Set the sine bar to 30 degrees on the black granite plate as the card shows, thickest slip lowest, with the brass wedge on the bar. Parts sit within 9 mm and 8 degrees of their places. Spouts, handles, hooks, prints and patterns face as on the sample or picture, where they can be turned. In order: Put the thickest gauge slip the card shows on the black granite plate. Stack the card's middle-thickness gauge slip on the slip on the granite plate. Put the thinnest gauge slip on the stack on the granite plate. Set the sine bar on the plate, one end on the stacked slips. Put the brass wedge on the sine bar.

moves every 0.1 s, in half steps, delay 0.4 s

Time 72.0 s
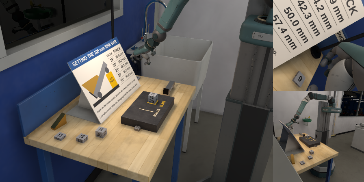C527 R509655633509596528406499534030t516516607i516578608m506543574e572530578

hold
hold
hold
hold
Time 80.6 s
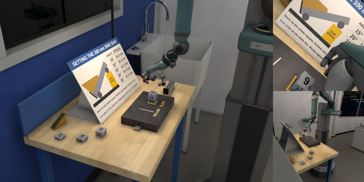C527 R525650554499600495407501538030t516516607i516578608m506543574e562510547

Rt498478514i503521513m498542546
Rt498478508i505515506m499554537
Rt499487502m500544516
Rt500495500i502504500m500526502
Rt500498499m500513499
hold
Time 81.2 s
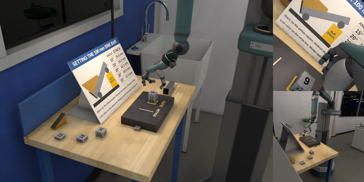C527 R525651554499600495407501538059t517502622i517596624m504556609e562510547

Rm500502500
hold
hold
hold
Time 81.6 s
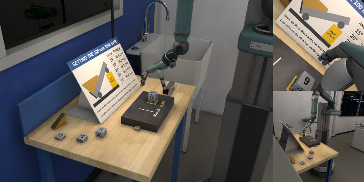C527 R525651554499600495407501538096t516489623i521604625m504605625e562510547

R509504516504500499500t499510502i500495501m500494500
R520508535509498499500t499518502i500489501m500488500
R532516558513498498500t500517501m500488500
R540520572516498497500t500512500i501494499m500488500
R548524585518500496500t500512500i501494499m500488500
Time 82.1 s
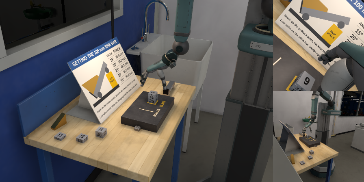C527 R525651554499600495407501538096t516489623i521603625m504606625e562510547

R553526591519498494500t500507500i500491499m500488500
R553528595520498492500t500506500i500491500m500490500
R553528595520498492500i500496500m500495500
R551524590520498492500i500495500m500497500
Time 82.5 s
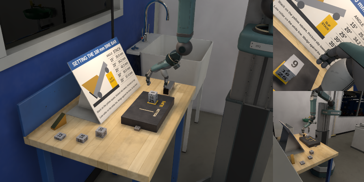C527 R533655569501600506407499536064t515510624i521590626m504588625e565514557

R547522582518498491500t500500499i500499500m500499500
R540518567513500492500t500506499i500495499m500497499
R529514550510500495500t500502500i500498500m500499500
R518508528t500508499i500494499m500497499
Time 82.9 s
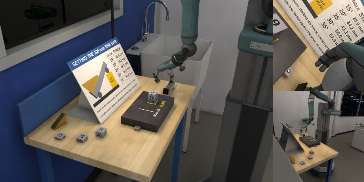C527 R542659586505598518406499535050t515515624i521582626m504579625e568519567

R506502513503500499500t500497500i500500501m500501500
Ri500501500
Rt500495501
R502502501
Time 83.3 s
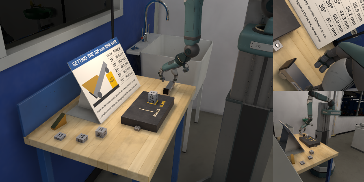C527 R549663598510596527406500535042t515519624i521577625m504577625e574523576

R503512503
R504524508502502501500
R505534510
R505538510500502500500
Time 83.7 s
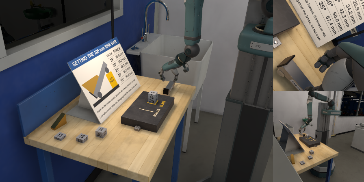C527 R549663599510596527406500535047t515516624i521578625m504578625e574523577

R504540506
R501538503t500506500i500495500m500496500
R500528500
R500516500t500506500m500496500
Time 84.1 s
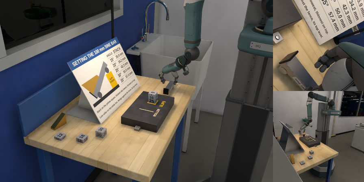C527 R550668601510596528407500536047t515516624i521578625m504578625e574528578

Rt500505500i500496500m500496500
Rt500504500i500496500m500496500
Rt500504500i500496500m500496500
Rt500504500i500496500m500496500
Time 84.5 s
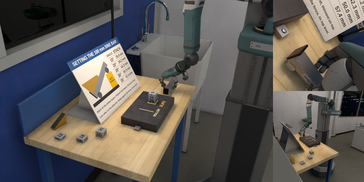C527 R550675601511596527407500536037t515521624i521573625m504574625e574536580

Rt500505500i500496500m500496500
Rt500500499i500496500m500496500
Ri500501500m500496500
Rt501514496i500493498m500497499
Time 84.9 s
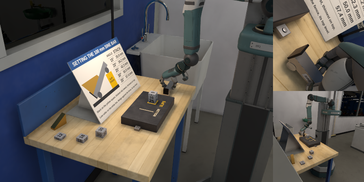C527 R550675601511596527407500536028t515525625i521568625m504569625e573536580

Rt502528491i499485495m500494497
R500490500t504537486i499478492m500490496
R500476500m500489496
R496454499504496501500i499478492
R494434498506492500500i499477491m500488495
R489412494511484498500
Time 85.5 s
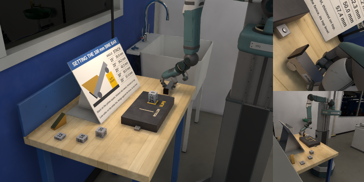C527 R551675601511596527407500536023t515528624i521566625m504567625e574535580

R484400492517476495500
R480402491521474495500
R482412491519476494500
R486428491517480495500
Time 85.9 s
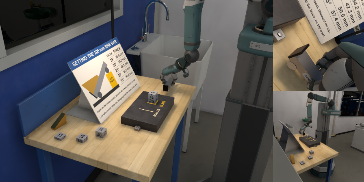C527 R550666601510595531405499533022t516529624i521567625m504567625e574525577

R489446494511486498500
R495470496507492498500
hold
hold
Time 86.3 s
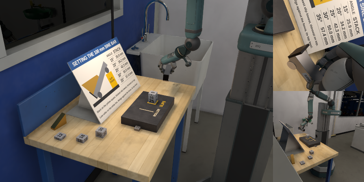C527 R546649600507590543402499517022t516529624i521567625m504567625e576512572

Rt502533485
hold
hold
B504500504
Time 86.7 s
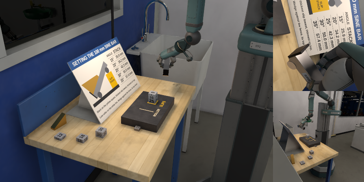C527 R545642599505587548401500510022t516529624i521567625m504567625e577506570

B516500516
B533501532
B546502546
R497496490 B551502550
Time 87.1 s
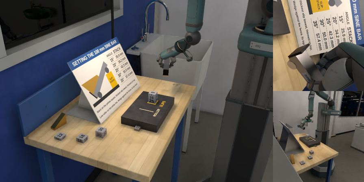C527 R545642599505588548401500510022t516529624i521567625m504567625e577507569

B546502545
B534501533
B517500516
Rt501533486m501488495 B509500498
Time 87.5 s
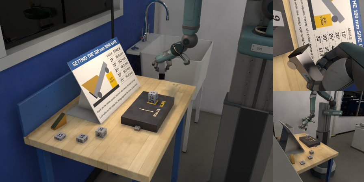C527 R535642582501588548400500503022t516529624i521567625m504567625e570507554

B514500484
B528499472
R499496491 B542499462
R499496491 B553498454
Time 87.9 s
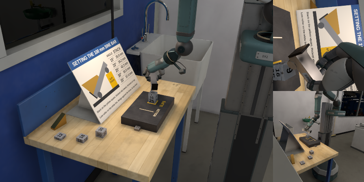C527 R525642557497587549400500493022t516529624i521567625m504567625e562507534

B561497447
R503496503 B566497440
B568496440
B569496439
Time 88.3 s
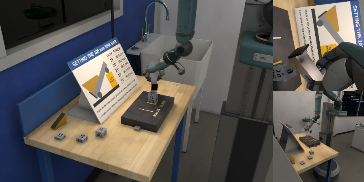C527 R525643556500588548400500500022t515529624i521567625m504567625e560507530

B566496441
R499496502 B560497448
B552498454
B542498464
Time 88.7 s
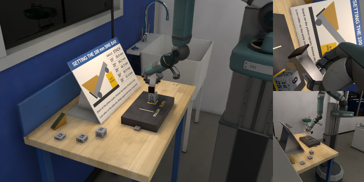C527 R523643549508587548401500516022t515529624i521567625m504567625e554507517

B531499473
B517499485
R500496500
R502496501
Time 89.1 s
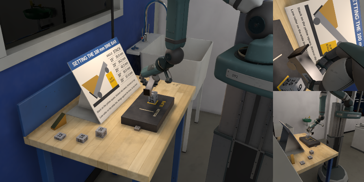C527 R520643541516587546405500532022t515529624i521567625m504567625e544507505

hold
hold
hold
R501512498 B500500500
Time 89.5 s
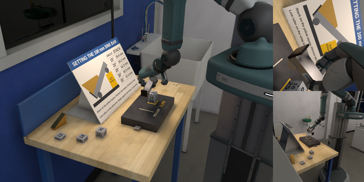C527 R518643539518587545407500536022t515529624i521567625m504567625e542507503

R504528499
R504540499
R502540501502500501500
R503536499
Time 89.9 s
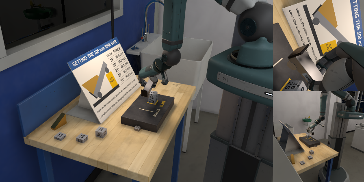C527 R519643540517587545407500536022t515529624i521567625m504567625e542508503

R503528499
R501518498
R499514497
R498512495
